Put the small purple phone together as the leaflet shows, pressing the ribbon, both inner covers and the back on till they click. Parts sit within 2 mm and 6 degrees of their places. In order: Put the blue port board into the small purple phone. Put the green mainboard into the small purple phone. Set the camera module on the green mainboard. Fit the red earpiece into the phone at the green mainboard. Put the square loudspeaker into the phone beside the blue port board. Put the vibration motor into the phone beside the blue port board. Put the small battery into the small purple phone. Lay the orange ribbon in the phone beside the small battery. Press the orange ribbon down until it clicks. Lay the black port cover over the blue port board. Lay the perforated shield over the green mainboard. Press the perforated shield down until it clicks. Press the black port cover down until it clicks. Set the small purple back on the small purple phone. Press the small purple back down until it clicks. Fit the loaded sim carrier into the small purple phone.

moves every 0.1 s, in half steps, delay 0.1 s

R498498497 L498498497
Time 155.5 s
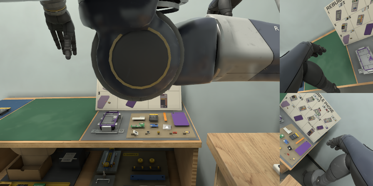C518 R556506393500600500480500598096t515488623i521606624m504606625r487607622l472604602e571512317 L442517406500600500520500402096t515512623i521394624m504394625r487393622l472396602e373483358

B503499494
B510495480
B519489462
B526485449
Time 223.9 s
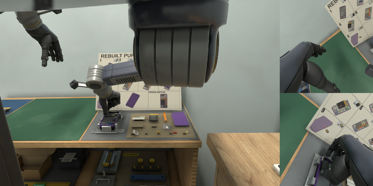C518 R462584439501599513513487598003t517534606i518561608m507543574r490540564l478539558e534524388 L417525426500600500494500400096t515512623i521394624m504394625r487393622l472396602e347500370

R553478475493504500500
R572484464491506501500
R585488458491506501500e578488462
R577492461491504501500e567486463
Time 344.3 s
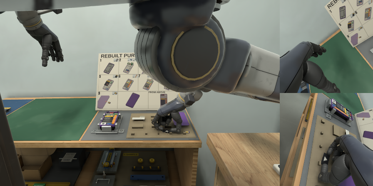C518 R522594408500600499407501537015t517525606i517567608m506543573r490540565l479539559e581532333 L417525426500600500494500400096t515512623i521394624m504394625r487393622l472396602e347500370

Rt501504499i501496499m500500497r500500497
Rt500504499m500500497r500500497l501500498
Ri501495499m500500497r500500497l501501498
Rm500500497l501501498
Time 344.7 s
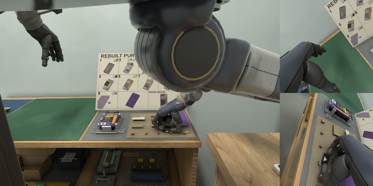C518 R522594408500600499407501537014t517526606i518567608m506543570r490540562l479540556e581532333 L417525426500600500494500400096t515512623i521394624m504394625r487393622l472396602e347500370

Rm500500497r500501497l500500498
Rm500500497l500500498
R499498498
R499492498
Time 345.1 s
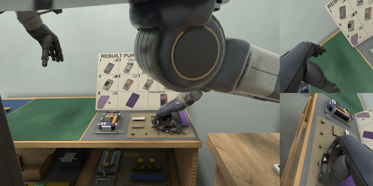C518 R522593408500600499407501537014t517526607i518567608m506544566r490541559l479541553e581532333 L417525426500600500494500400096t515512623i521394624m504394625r487393622l472396602e347500370

R499486498m500501499r500501499
R501482497t500503499i500496498m500501500
R501480497t500502499m500500501r500501500
R499478498m500500502r500500501l500500501
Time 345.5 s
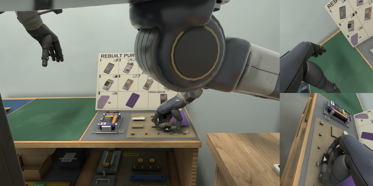C518 R522591408500600499407501537015t517526607i517567608m506544565r490542558l479541553e581531333 L417525426500600500494500400096t515512623i521394624m504394625r487393622l472396602e347500370

R499482498
R499488498i501497499m500500502r500500502
hold
hold
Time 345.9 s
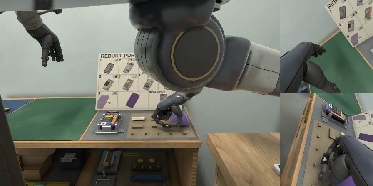C518 R522587408500600499407501537015t517526607i517567608m506544567r490542560l478541554e582529333 L417525426500600500494500400096t515512623i521394624m504394625r487393622l472396602e347500370

hold
R488486501500496500500
R471472503501492502500e499484524
R444468506501492502500e495482539
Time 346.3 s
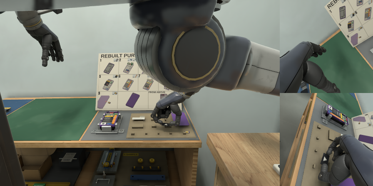C518 R520585408500600499406500535015t517526607i518567608m506544568r490542560l478541554e582529334 L417525426500600500494500400096t515512623i521394624m504394625r487393622l472396602e347500370

R423472508501490502500e486490555
R406484510501490502500e478494568
R397494511499490503500e470498575
R394498510499490503500m500500501l501499501e463502578
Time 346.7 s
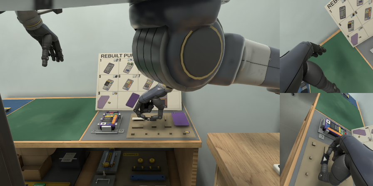C518 R502581410499600500404499528015t517526607i518567608m506544568r490542560l478541554e579526345 L417525426500600500494500400096t515512623i521394624m504394625r487393622l472396602e347499370

R394500510501490502500e455504578
R395500512502490503500e449506575
R400502511501490504500e444506571
R421512507501490504500e448508556
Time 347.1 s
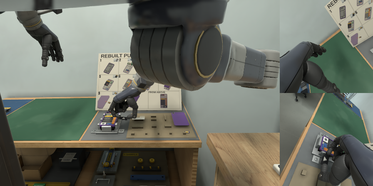C518 R478581413497600499402497520015t517526607i518567608m506544569r490542560l479540555e569526363 L417525426500600500494500400096t515512623i521394624m504394625r487393622l472396602e347500370

R443518504502490503500e459514537
R469514501501494502500e476514518
R489506498501498502500
R499504498t499501499
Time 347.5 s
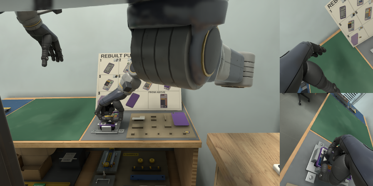C518 R467584415496600499401496514015t517526607i518567608m506544569r490542560l479540555e560528372 L417525426500600500494500400096t515512623i521394624m504394625r487393622l472396602e347500370

R502506499
R502506499
R501504497t500502499
Ri500496498
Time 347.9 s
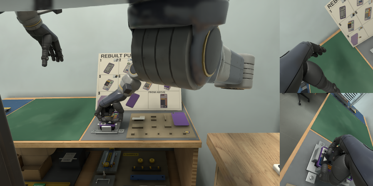C518 R467586415495600499401495514015t517526607i518567608m506544569r490542560l479540555e560529372 L417525426500600500494500400096t515512623i521394624m504394625r487393622l472396602e347500370

R504500495m500500499
R506500494l500501499
R504500492499500498500r500500499
R501500494499500491500m500500499
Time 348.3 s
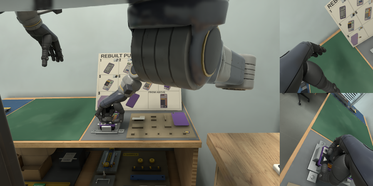C518 R468586414495600499401495514015t517526607i517567608m506544568r490542560l479540554e561530371 L417525426500600500494500400096t515512623i521394624m504394625r487393622l472396602e347500370

R498502497500498486500
R499500498t500503498m500500499
R502498499501500497500r499500499
hold
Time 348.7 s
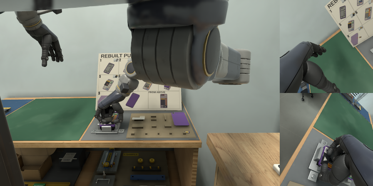C518 R468586414502600499401502513014t517526606i517567608m506544567r490542560l479541554e559527374 L417525426500600500494500400096t515512623i521394624m504394625r487393622l472396602e347500370

Rt500502499m500500499l500500499
Ri501497499
Rt500501500i500499500l501500500
Rt500499500i500501500m500500501l500500501
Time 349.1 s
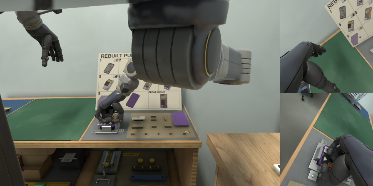C518 R468586414502600499401502513014t518526606i517567608m506544566r490542559l478541553e559526374 L417525426500600500494500400096t515512623i521394624m504394625r487393622l472396602e347500370

Rt500497500i500502500
Ri500503500
R501500497r500500501
Rt499500500m500500503r500500502l501499502
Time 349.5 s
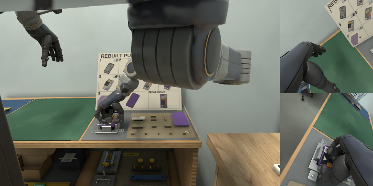C518 R468586414502600499401502513018t518524606i517569608m506544567r490542559l478541554e559526374 L417525426500600500494500400096t515512623i521394624m504394625r487393622l472396602e347500370

Rm500499505r500500503l501499504
Rm500500505r500500503
Rm500500504r500500503l501499503
Rl500500502
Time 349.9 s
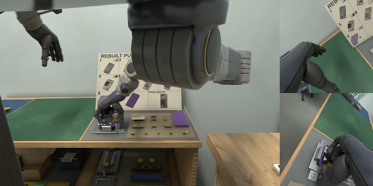C518 R468586414502600499401502513018t517524606i517570608m506544572r490541563l478540558e559527374 L417525426500600500494500400096t515512623i521394624m504394625r487393622l472396602e347500370

R501494497m500500502r500500502
R501490497l500500501
R502486499r500499501
R506484501500504500500r500499501
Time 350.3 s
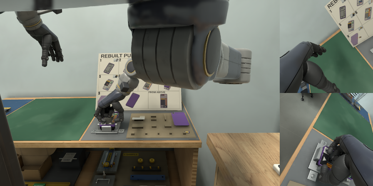C518 R468585414502600499401502513018t517524606i517570608m506544574r490541565l478539559e559526374 L417525426500600500494500400096t515512623i521394624m504394625r487393622l472396602e347500370

R516480506500516500500
R528476510501530502500e525476483
R544482519501536502500e533478473
R556490523501536502500e532486469
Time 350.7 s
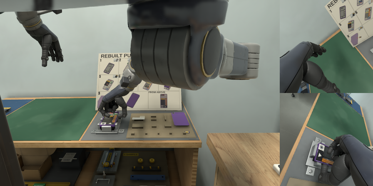C518 R473581416501600499404502529018t517524606i517570608m506544574r490540566l478539560e562523371 L417525426500600500494500400096t515512623i521394624m504394625r487393622l472396602e347500370

R560492525501536502500e531490467
R560494525500536500500e528490470
R550496522502536499500e522486476
R537496516503534501500e515484483
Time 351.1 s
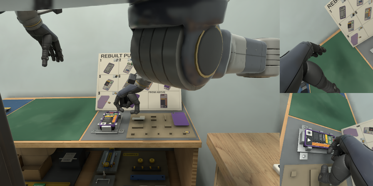C518 R486579422501600499416501555018t517524606i517570608m506544574r490540566l478539560e570520364 L417525426500600500494500400096t515512623i521394624m504394625r487393622l472396602e347500370

R524496511501526502500e509490489
R512498504500516500500
R506498501
R502498499
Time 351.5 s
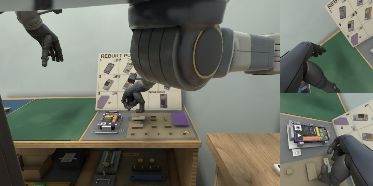C518 R490579424500600500427500568018t517524606i517570608m506544574r490540566l478539560e572517361 L417525426500600500494500400096t515512623i521394624m504394625r487393622l472396602e347500370

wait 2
Rt504502501i499503501m500500501
Rt526515503i499521507m499499515r500499507l501500501
Rt544534496i501548505m497529545r499507532l500501516
Rt544551482i504558494m497582543r495547553l492522540
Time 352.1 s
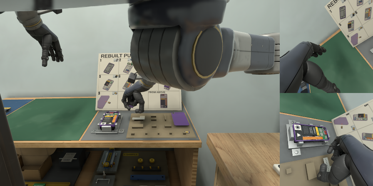C518 R491579424500600500427500568017t525527609i516576611m506543579r490540567l478539560e572517361 L417525426500600500494500400096t515512623i521394624m504394625r487393622l472396602e347500370

Rt522558469i508544486m499601513r493592533l482563536
Rt495549470i509522488m501575485r494590501l478578509
Rt487530480i506511491l488559486
Rt493511491i502502499m500507495l497520488
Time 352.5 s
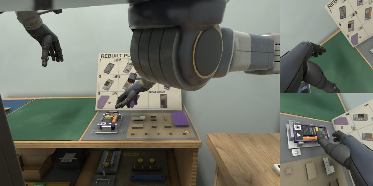C518 R491579424500600500427500568032t568591582i523637604m504641614r483623615l461596603e572517361 L417525426500600500494500400096t515512623i521394624m504394625r487393622l472396602e347500370

Rt497494505i494479516m499478513r501495504l501505495
Rt494477513i491446528m499430515r502455517l503481511
Rt482464514i492421521m501404481r506413497l511441509
Rt471456503i497435507m503426454r506416459l517424481
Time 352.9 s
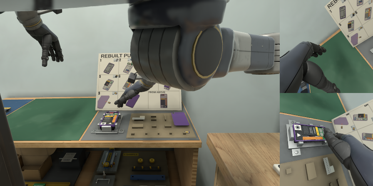C518 R491579424500600500427500568008t557594582i520617618m503618624r484624614l460615592e572517361 L417525426500600500494500400096t515512623i521394624m504394625r487393622l472396602e347500370

Rt473465496i501462498m502467455r504452451l514445462
Rt482478494i501488498l509480463
Rt490489498i500496499m500499493l503498483
Rt497497498r500500494l501500494
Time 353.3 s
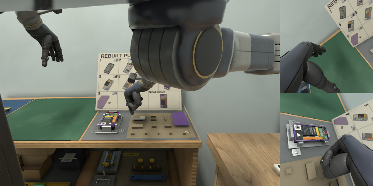C518 R491579424500600500427500568000t527549584i517554626m506543577r490540572l477538566e572517361 L417525426500600500494500400096t515512623i521394624m504394625r487393622l472396602e347500370

R494500494500498500500t498498499i500496499r500500495
R481500489500492500500t499499498i500497499
R462500482500486500500
R444500477500484500500t499500499
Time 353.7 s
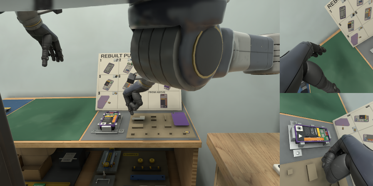C518 R489579423500600500425500566000t522545582i517549625m506543574r490540567l478538560e572517362 L417525426500600500494500400096t515512623i521394624m504394625r487393622l472396602e347500370

R432500470500484500500e471500536
R426500468500484500500e466500539
R432502470502482499500e467502537
R448506477500482500500e471504529
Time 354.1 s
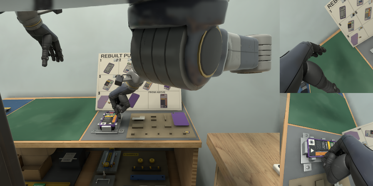C518 R474579418500600500417500556000t521544581i517548624m506543574r490540566l478538560e566518369 L417525426500600500494500400096t515512623i521394624m504394625r487393622l472396602e347499370

R466506484500486500500
R483504492
R494504494501498502500
R499506496
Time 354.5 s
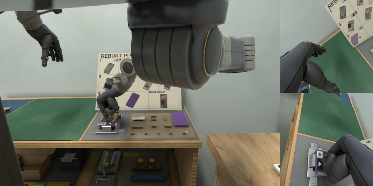C518 R466581415501600500412501547000t521544581i517548624m506543574r490540566l478538560e561519374 L417525426500600500494500400096t515512623i521394624m504394625r487393622l472396602e347500370

R501506497
R502506499
hold
R502502496
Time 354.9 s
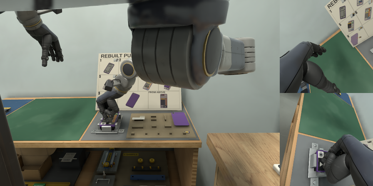C518 R466582414500600500412500547000t521544581i517547624m506543574r490540566l478538560e561520374 L417525426500600500494500400096t515512623i521394624m504394625r487393622l472396602e347500370

R501502494
R500502493
hold
R502502496
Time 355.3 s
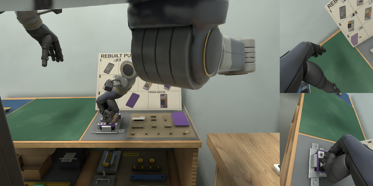C518 R466582414500600500412500547000t521544581i517547624m506543574r490540566l478538560e561520374 L417525426500600500494500400096t515512623i521394624m504394625r487393622l472396602e347500370

R502500496
R502496496
R502492499
R502490499
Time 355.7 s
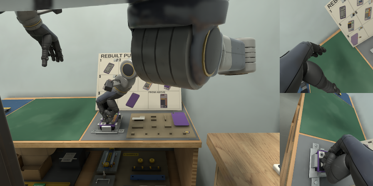C518 R466582414500600500412500547000t521544581i517548624m506543574r490540566l478538560e561520373 L417525426500600500494500400096t515512623i521394624m504394625r487393622l472396602e347500370

R504486499500508500500
R512480499500522500500
R521482503500532500500
R532490505500536500500e517486486
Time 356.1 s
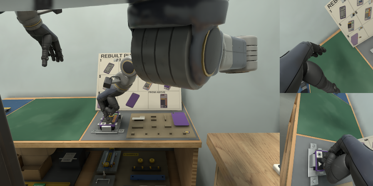C518 R467579414500600500416500554000t521544581i517548624m506543574r490540566l478538560e562518373 L417525426500600500494500400096t515512623i521394624m504394625r487393622l472396602e347500370

R538496506500536500500
R538500506500536500500
R539502508500536500500
R538502506500536500500
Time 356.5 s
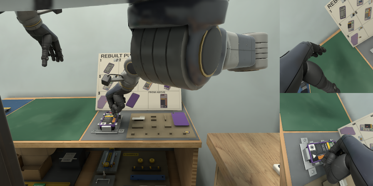C518 R475578416500600500434500575000t521544581i517548624m506543574r490540566l478538560e566517369 L417525426500600500494500400096t515512623i521394624m504394625r487393622l472396602e347500370

R539502505502536499500
R539502505502534499500
R535504506500534500500e504508492
R528502506500536500500e498504501
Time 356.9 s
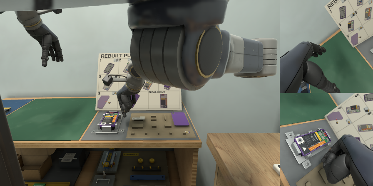C518 R483578418500600501457499590000t521544581i517548624m506543574r490540566l478538560e569520365 L417525426500600500494500400096t515512623i521394624m504394625r487393622l472396602e347500370

R521500503499530498500e495510503
R513500501499520498500e493510504
R506500498500510500500e495504503
R501500497e498502501
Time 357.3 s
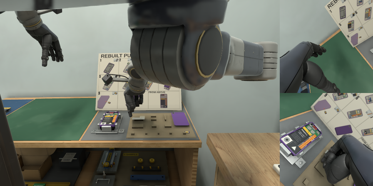C518 R488579419500600500478500597000t521544581i517548624m506543574r490540566l478538560e568522365 L417525426500600500494500400096t515512623i521394624m504394625r487393622l472396602e347499370

Re501496502
hold
hold
Rt500500502i500503501
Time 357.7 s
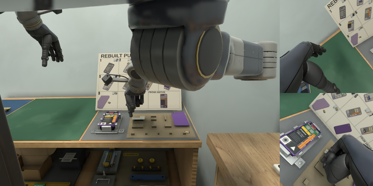C518 R488579419500600500479500598000t521544581i517548624m506543574r490540566l478538560e568522365 L417525426500600500494500400096t515512623i521394624m504394625r487393622l472396602e347500370

Rt499498517i498517504
Rt496481538i497538504
Rt495458540i498548499l501500499
Rt495448523i500540495
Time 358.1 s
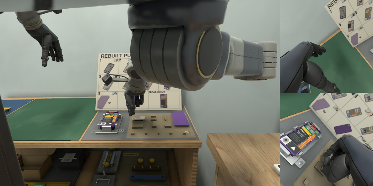C518 R488579419500600500479500598008t519536610i515574629m506543574r490540566l478538560e568522365 L417525426500600500494500400096t515512623i521394624m504394625r487393622l472396602e347500370

Rt498463506l501501500
Rt499481498
hold
Rt500497499
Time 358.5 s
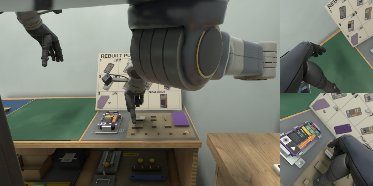C518 R488579419500600500479500598068t515490624i515602625m506543574r490540566l479539560e568522365 L417525426500600500494500400096t515512623i521394624m504394625r487393622l472396602e347500370

hold
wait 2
R502500503500506500500t500512501i500493500
R504502507500510500500t500516500i500488500
R506502513500510500500t500515497i500488499
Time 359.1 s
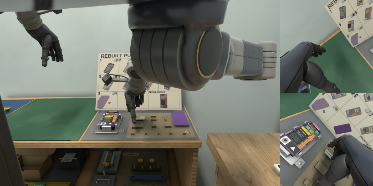C518 R489579419500600500481500598066t516491624i515601625m506543574r490540566l479539560e568522365 L417525426500600500494500400096t515512623i521394624m504394625r487393622l472396602e347500370

R508504516500512500500t500511491i500488489
R509504518500512500500t500513484i500488483
R510504519502512499500t501511486i501490485
R512506521502514499500t500512491i501491492
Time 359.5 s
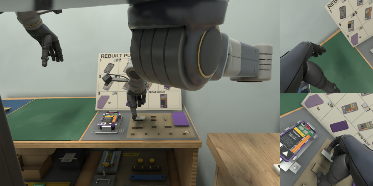C518 R490580423500600500489500599036t516511615i515581615m506543574r490540566l479539560e567523367 L417525426500600500494500400096t515512623i521394624m504394625r487393622l472396602e347500370

R509508521500514500500t501510497i502490498
R509508521500512500500t501508500i501495500
R510510519500512500500t500507498i501494498m500500498r500500499l500500499
R509512518500512500500t500497500i500497500m501500500r500500499
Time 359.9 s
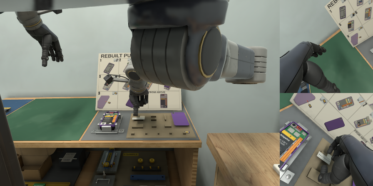C518 R493582428500600500499500600018t517524607i517570608m506543574r490540566l479539560e565525368 L417525426500600500494500400096t515512623i521394624m504394625r487393622l472396602e347500370

R509512518500512500500t500498500i500496501r500501500
R507510514500512500500t500500501i500498501m500500501r500500501
R504506509500512500500t500503500l501500501e488502511
R503504505502510499500t500504499i500496499e491500508
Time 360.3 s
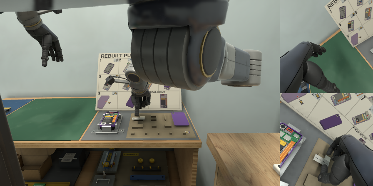C518 R494584432500600499509501600015t517524607i517566608m507543574r490540566l478539559e563527370 L417525426500600500494500400096t515512623i521394624m504394625r487393622l472396602e347500370

Rt501514494i502486493m500500497r500500497l500500498
R502500499500502500500t501502500i500501500m500501500r500500499l500499500
Rm500500501l500500501
Rt500494503r500500501l500500501
